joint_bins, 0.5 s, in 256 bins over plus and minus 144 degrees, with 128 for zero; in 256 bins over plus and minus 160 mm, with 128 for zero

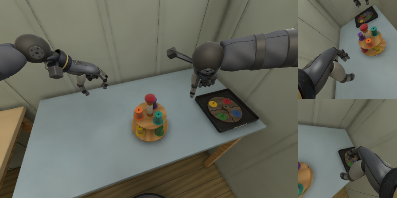R joints 121 39 -119 119 71 -84 112, 513 -186 264, 0 0 -100, 84 -54 0, 54, tips 15 12 125, 24 81 125, 6 81 126, -10 40 66, -21 39 60. L joints 92 64 -86 109 97 -59 -7, 515 213 262, 0 0 -100, -61 79 0, 54, tips 15 -12 124, 24 -81 126, 6 -81 126, -10 -40 66, -22 -39 60. Torso joints 719. Base. Head 0 48. Camera 129 0 629, 67 0 -74, 0 -100 0

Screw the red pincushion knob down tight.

129 136 127 130 124 133 118 146 128 128 128 128 128 128 128 128 128 128 128 128 128 128 128 128 128 128 128 128 128 128 143 128 128 128 128 128 128 128 128 128 128 128 128 128 128 128 128 128 128 128 128 128
